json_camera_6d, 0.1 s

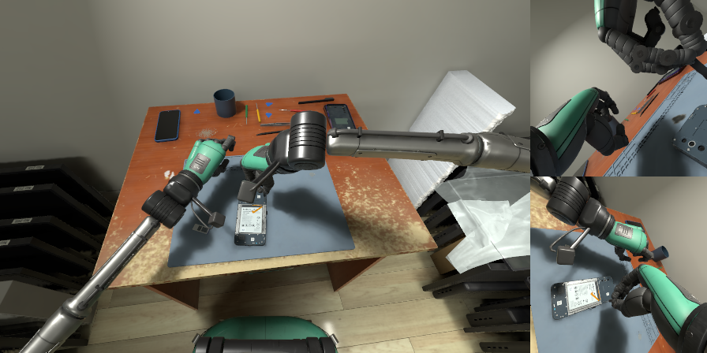R -7 26 497, 11 60 79, -71 -51 48, 0, tips 13 38 124, 21 48 122, 4 54 123, -9 33 67, -19 34 62. L -94 -59 587, 26 -20 94, -38 88 29, 10, tips 17 -29 107, 18 -65 108, 6 -43 74, -10 -40 66, -21 -40 60. Base. Head 0 44. Camera 1258, 0 -60 -80
{"right": {"position": [-0.007, 0.026, 0.497], "rotation": [-0.696, 0.613, -0.374, -0.710, -0.512, 0.484], "gripper": 0.000, "thumb": [0.013, 0.038, 0.124], "index": [0.021, 0.048, 0.122], "middle": [0.004, 0.054, 0.123], "ring": [-0.009, 0.033, 0.067], "little": [-0.019, 0.034, 0.062]}, "left": {"position": [-0.094, -0.059, 0.587], "rotation": [0.886, 0.439, -0.152, -0.384, 0.876, 0.293], "gripper": 0.010, "thumb": [0.017, -0.029, 0.107], "index": [0.018, -0.065, 0.108], "middle": [0.006, -0.043, 0.074], "ring": [-0.010, -0.040, 0.066], "little": [-0.021, -0.040, 0.060]}, "base": [0.000, 0.000, 0.000], "head": [0.003, 0.766]}

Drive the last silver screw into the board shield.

{"right": {"position": [-0.008, 0.025, 0.499], "rotation": [-0.806, 0.515, -0.291, -0.581, -0.596, 0.554], "gripper": 0.000, "thumb": [0.011, 0.046, 0.122], "index": [0.020, 0.047, 0.122], "middle": [0.005, 0.049, 0.120], "ring": [-0.009, 0.033, 0.067], "little": [-0.018, 0.034, 0.063]}, "left": {"position": [-0.095, -0.058, 0.587], "rotation": [0.886, 0.439, -0.152, -0.384, 0.876, 0.292], "gripper": 0.010, "thumb": [0.017, -0.028, 0.107], "index": [0.018, -0.065, 0.108], "middle": [0.006, -0.043, 0.074], "ring": [-0.010, -0.040, 0.065], "little": [-0.021, -0.040, 0.060]}, "base": [0.000, 0.000, 0.000], "head": [0.004, 0.766]}
